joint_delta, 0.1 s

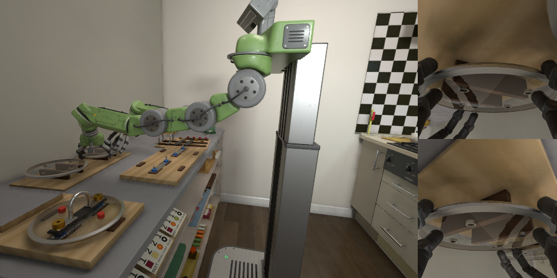R joints -1 56 12 31 59 -95 -119, 780 -67 51, 32 50 -81, -84 54 0, 104, tips 19 -61 146, 18 58 147, -18 58 147, -18 -58 147. L joints -1 58 10 31 58 -94 -119, 780 58 50, 31 -50 -81, 85 53 0, 104, tips 19 62 146, 18 -58 147, -18 -58 147, -18 58 147. Torso joints 599. Base. Camera 73 857 344, 19 -96 -22, -98 -20 3

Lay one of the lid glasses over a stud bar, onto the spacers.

R498501500500501501498486t499504500i500500500m500500500r500500500 L497501499500502501498485t499497501i500500500m500500500r500500500 B500500500
